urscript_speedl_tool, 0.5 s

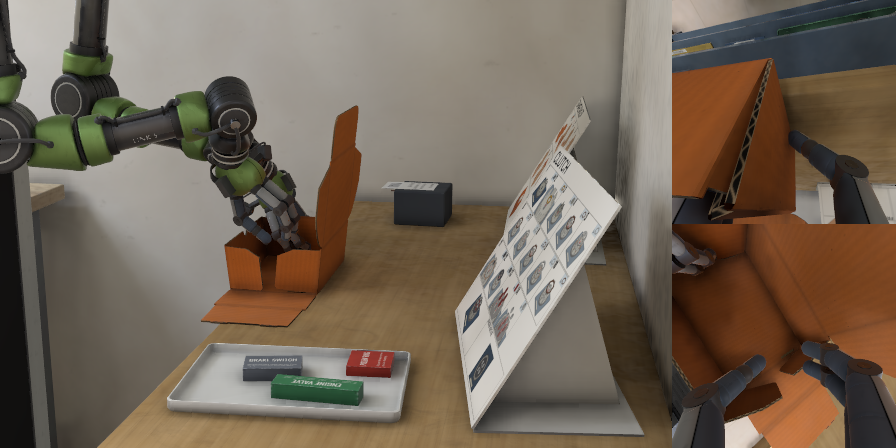R -103 386 1585, 50 86 12, 72 -34 -60, 39, tips 0 -29 146, 12 28 147, -12 28 146. L -64 461 1785, 46 86 -23, 45 0 89, 6, tips 0 12 144, 12 -13 146, -12 -9 145. Base. Camera 1367, 0 23 97, 100 1 0

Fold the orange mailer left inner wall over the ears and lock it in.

speedl(in_tool([0.097, -0.006, 0.044, -0.03, 0.45, -1.40]), a=5) # right
rq_move(177) # right
set_thumb([0.000, 0.000, 0.000]) # right
set_index([0.000, 0.000, 0.000]) # right
set_middle([0.000, 0.000, 0.000]) # right
speedl(in_tool([0.000, 0.000, 0.000, 0.00, 0.00, 0.00]), a=5) # left
rq_move(255) # left
set_thumb([0.000, 0.000, 0.000]) # left
set_index([0.000, 0.000, 0.000]) # left
set_middle([0.000, 0.000, 0.000]) # left
set_base([0.000, 0.000, 0.000])
